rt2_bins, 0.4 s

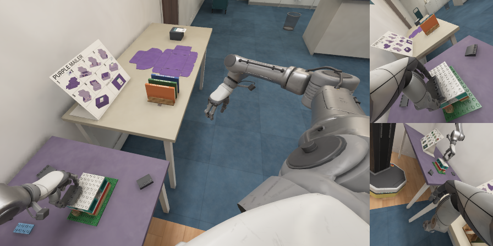R 541 -498 163, 0 0 -100, 0 100 0, 57, tips 13 14 134, 25 87 136, 7 88 135, -11 43 71. L 533 181 136, 0 1 -100, -76 65 1, 40, tips 12 -10 134, 16 -84 136, 7 -48 67, -11 -47 60. Base. Camera 122 -43 779, 55 -36 -75, -54 -84 0

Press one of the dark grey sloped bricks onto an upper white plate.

0 128 128 128 128 128 128 115 128 128 128 128 128 128 128 128 128 128 128 128 128 128 121 126 128 128 194 128 128 128 128 128 128 128 128 128 128 128 128 128 128 128
